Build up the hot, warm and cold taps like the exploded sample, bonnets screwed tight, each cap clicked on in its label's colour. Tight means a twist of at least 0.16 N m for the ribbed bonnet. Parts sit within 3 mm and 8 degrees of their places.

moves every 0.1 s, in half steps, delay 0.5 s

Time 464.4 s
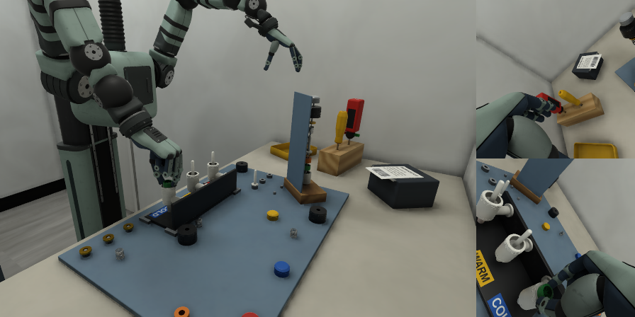C520 R465565384500600500596500471008t513525604i513553606m506537554r491536548e408455403 L535510483500600500404499527081t513510603i518411604m503411605r489410602e454453533

Rt500495500i500507500
R498496501t500492500i500512500m500498503r500499504
R500482496i500513499m500499505r501498505e505492520
R502466486t499496500i500506500m500499506r501498506e511486537
R512466459500502500500i499500500m499500505e529494528
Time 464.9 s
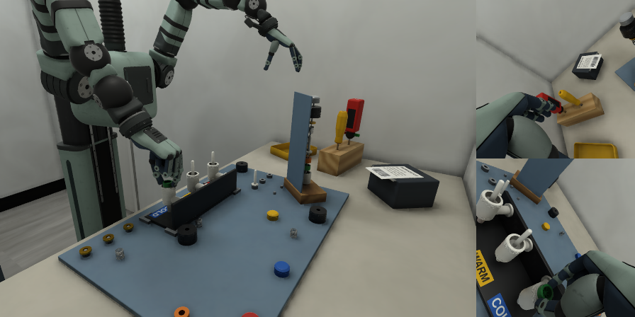C520 R465565384500600500596500471010t513523605i513554605m506537554r491536548e410455404 L535510483500600500404499527081t513510603i518411604m503411605r489410602e454453533

R519478429i500497500r500500503e538510502
R526494410500502500500m500501502e533526467
R527508403500504500500e524536447
R525516404499504498500e521544441
R524518405499504498500
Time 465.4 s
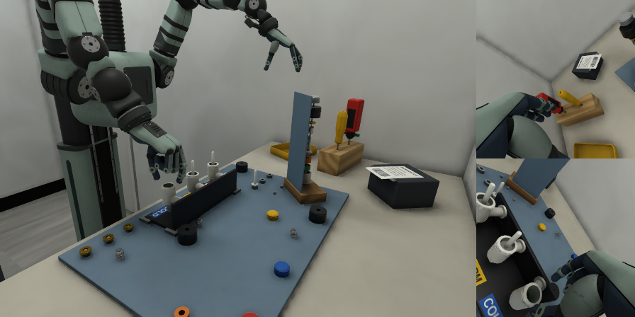C520 R466561381500600500596500471023t513515605i513566605m506536559r492534553e410454408 L535510483500600500404499527081t513510603i518411604m503411605r489410602e454453533

R523520409499506498500
R526524410
R526528410500504500500e513566439
R524532411500506500500e510572442
R522540416
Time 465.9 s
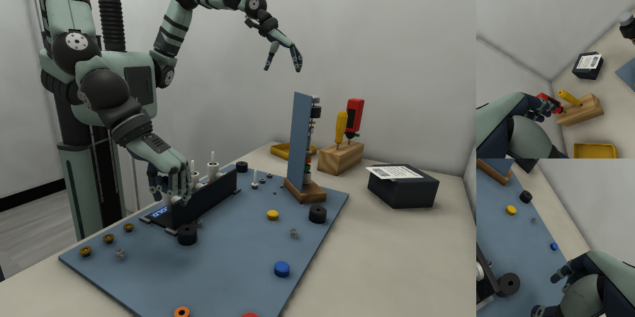C520 R473562356500600500595500468023t513515605i513564605m506537562r492534555e418461400 L535510483499600500404499527081t513510603i518411604m503411605r489410602e454453533

R519546429497504499500
R512544455
R506538480
R502520495
hold
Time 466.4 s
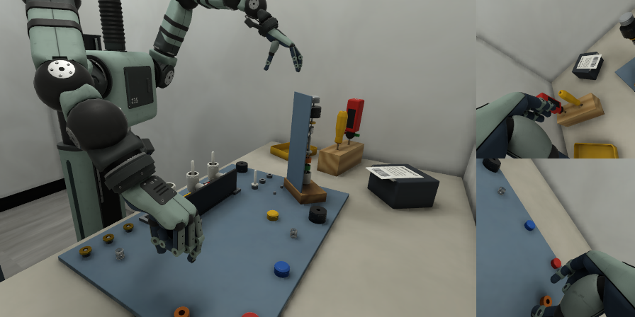C520 R481572329500600501593501464023t513515605i513564605m506537562r492534555e423482381 L535510483500600500404500527081t513510603i518411604m503411605r489410602e454453533

R500498504
hold
hold
hold
R498508501t500504500i500497500
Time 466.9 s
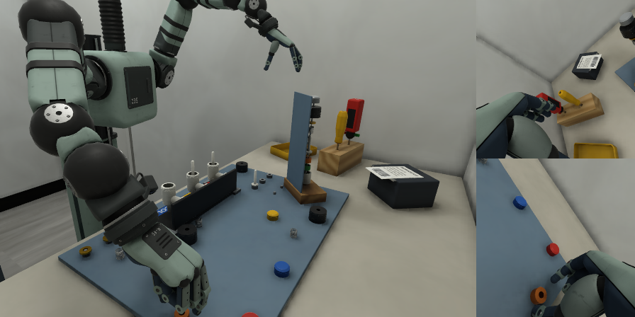C520 R483580322500600500593500463023t513515605i513564605m506537562r492534555e425493376 L535510483500600500404499527081t513510603i518411604m503411605r489410602e454453533

R497516499t500507500i500494500
R497516499t500510500i500491500
R498512501t500501500i500498500
R499506503t501506499i501495499m500500499r500500499
Rt500502500i500498500m499500500r500499500
Rt500504500i500497500r500499500
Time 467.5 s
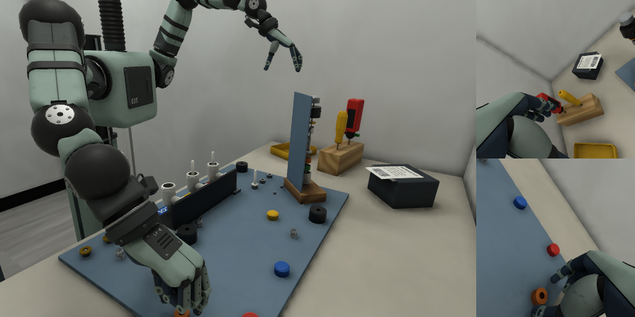C520 R484581322500600500593500463022t513516605i513563605m506537562r492534555e425493376 L535510483500600500404499527081t513510603i518411604m503411605r489410602e454453533

Rt500498500i500497500m500500501r500500501
Rt500502500i500499500
Rt500506498i500495499m500500498r500501498
Rt500508498r500500497
R498494505i501494498m500500497
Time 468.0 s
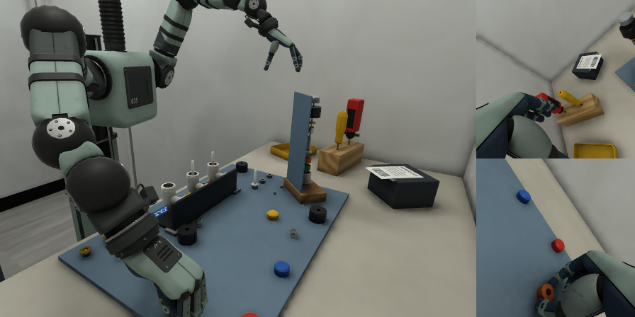C520 R483585321500600500593500463009t513524604i513555605m505537562r492534555e425496375 L535510483500600500404499527081t513510603i518411604m503411605r489410602e454453533

R497476508i501493498m500500497r500500498
R494458516r500500498
R488452545500498500500t501506499m500500497r500500498
R478452575500496500500r500500498
R473454592500496500500
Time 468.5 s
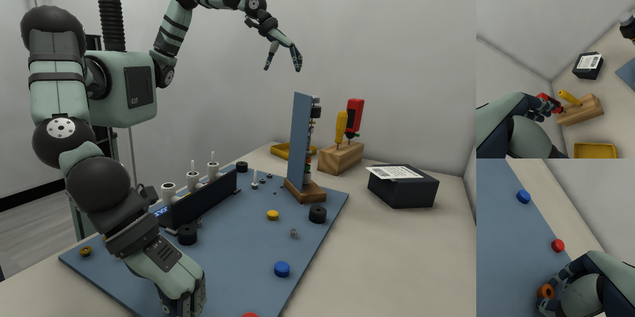C520 R483585321500600500593500463007t513526604i513554605m505537561r492534554e425496375 L535510483500600500404499527081t513510603i518411604m503411605r489410602e454453533

R470460596500496500500m500500498r500501498
R471462598500496500500
R471464598501496502500
R471466598501496502500
R472466600500494500500i501494499r500501499
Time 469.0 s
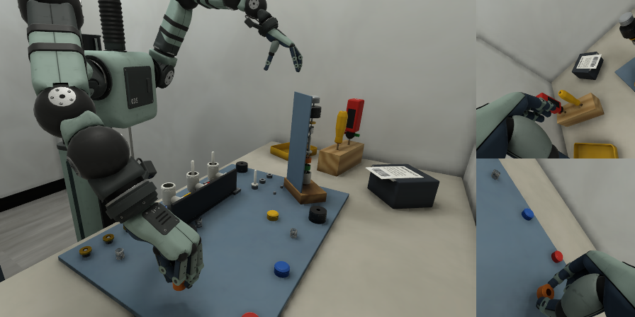C520 R481575330500600500593500464007t513525604i513553605m505537557r492534551e423483381 L535510483499600500404499527081t513510603i518411604m503411605r489410602e454453533

R470468600500494500500
R471472598501496502500e489458570
R475482587501496502500e513470574
R480490574e528482573
R486498551e528492551
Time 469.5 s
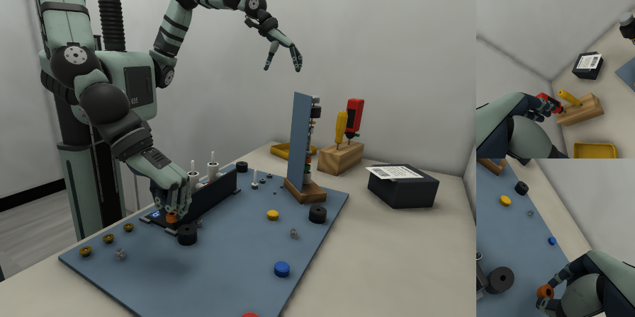C520 R473565357500600500595500467007t513525604i513553605m505537555r492535549e418463396 L535510483499600500404499527081t513510603i518411604m503411605r489410602e454453533

R492504530e522500527
R495504513502500499500e513502509
hold
hold
hold
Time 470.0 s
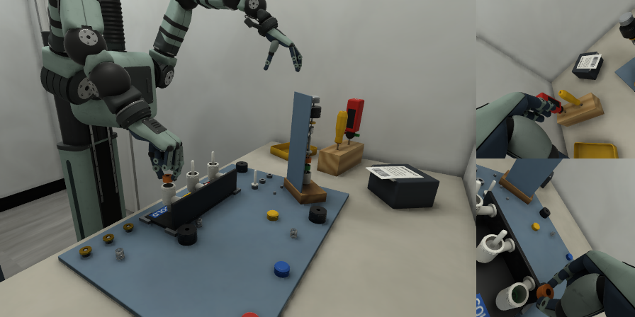C520 R466559381500600499596500471007t513526604i513554605m505537555r492536548e418453415 L535510483500600500404499527081t513510603i518411604m503411605r489410602e454453533

R496508502
R496518502
R499520503
R498516501
R498512501
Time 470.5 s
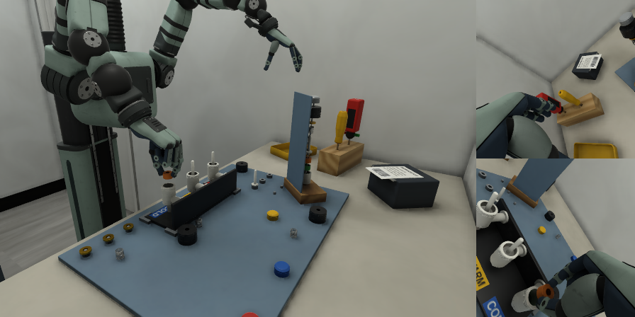C520 R465560384500600500596500471007t513526604i513554605m505537555r492536548e420453419 L535510483500600500404499527081t513510603i518411604m503411605r489410602e454453533

R499506503
R499502503
hold
hold
Rt500504499i500495499
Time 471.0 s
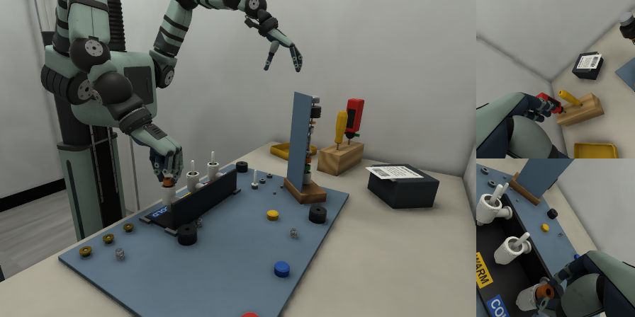C520 R465564384500600500596500471007t513526604i513554605m505537555r492536548e422455416 L535510483499600500404499527081t513510603i518411604m503411605r489410602e454453533

R498500501t500501500i500498500
Rt500499500i500501500
hold
Ri500501500
Rt500499500i500502500
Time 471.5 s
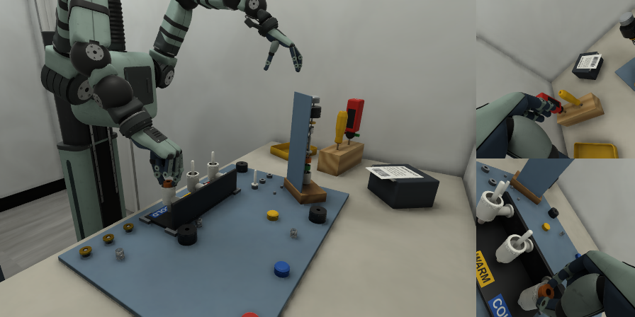C520 R465565385500600500596500471007t513526604i513554605m505537555r492536548e423456415 L535510483500600500404499527081t513510603i518411604m503411605r489410602e454453533

Rt500497500i500504500
R499496503t500493500i500508500m500500502r500499502
R499480503t500495500m500499504r500499504
R503460507i500503500m500500505r500498505
R525448526m500500505r500499504
R549448543498498501500i500499500r500500503
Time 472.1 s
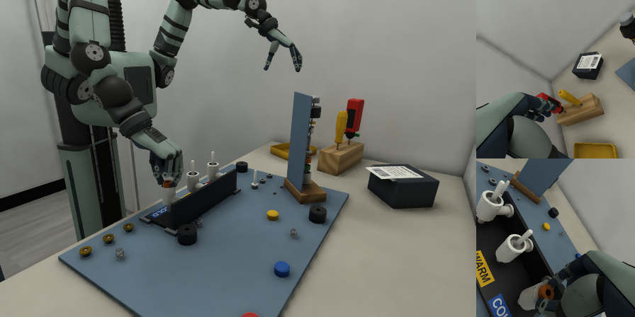C520 R465565385500600500596500471009t512524605i513555605m505537555r492536548e423456415 L535510483500600500404499527081t513510603i518411604m503411605r489410602e454453533

R567464557498496501500m500500502r500500502
R576482563500496500500
R576496563500496500500m500500501r500500501
R576502563500496500500
R576508563500496500500e532518525
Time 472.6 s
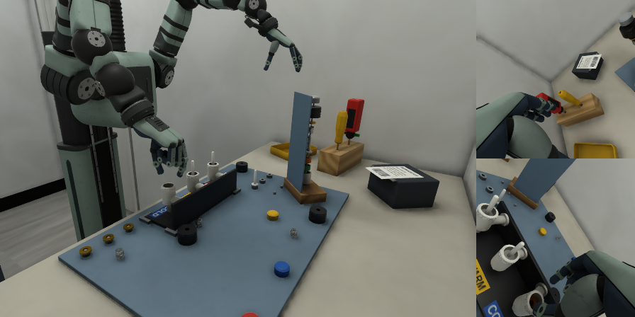C520 R468558387500600500596500471018t512518605i513562605m505536560r492534553e421452422 L535510483500600500404499527081t513510603i518411604m503411605r489410602e454453533

R577512565500496500500e524514500
R576518563499496498500e529518491
R573524561499496498500e536524483
R566538555499496498500e547532482
R556548549e552540484
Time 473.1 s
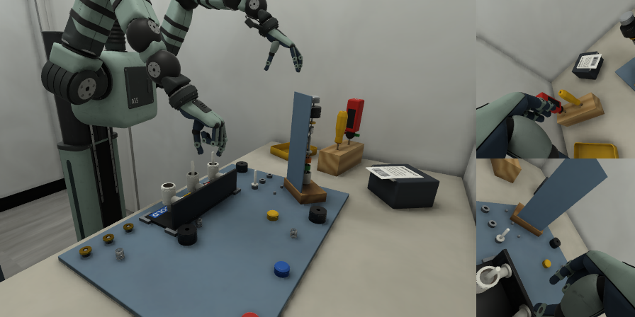C520 R488554403500600500597500475018t512518605i513561605m505536562r492534555e429455440 L535510483499600500404499527081t513510603i518411604m503411605r489410602e454453533

R536550529502498499500e544538481
R515542513e533532485
R502524504e519518493
R498506501499500498500e508508498
hold
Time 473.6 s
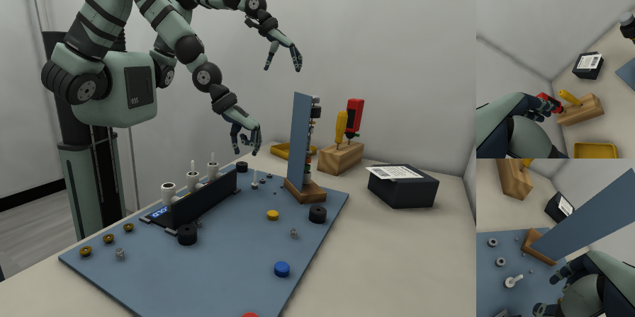C520 R509561420500600500598500479018t512518605i513561605m505536562r492534555e437460438 L535510483500600500404500527081t513510603i518411604m503411605r489410602e454453533

hold
hold
hold
hold
R497498499
